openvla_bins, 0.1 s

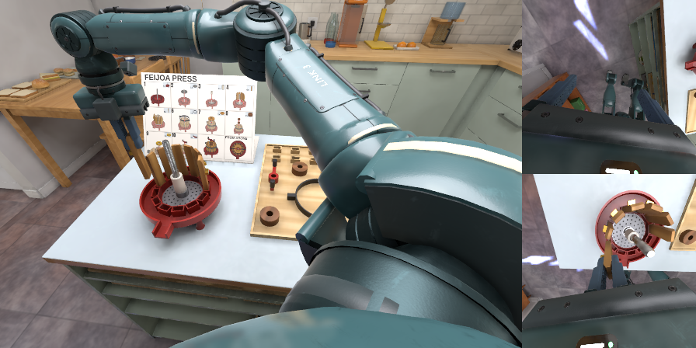R -288 -71 499, 1 75 66, 99 -11 10, 11. L -438 134 105, 0 75 66, 65 -50 58, 110. Base. Head -50 41. Camera 512, 0 -75 -66

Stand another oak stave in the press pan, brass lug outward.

128 137 136 128 128 128 16 128 128 128 128 128 128 255 128 128 128 128 128
